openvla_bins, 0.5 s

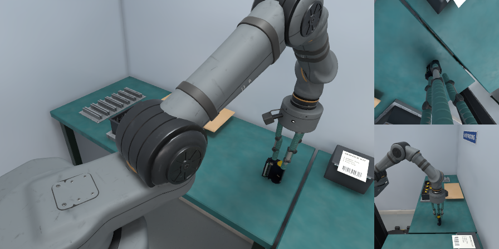R 291 106 760, -4 81 58, 79 38 -48, 33. Base. Camera 613, 4 -81 -58

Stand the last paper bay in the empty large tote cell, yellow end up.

128 132 131 128 128 128 37 128 128 128
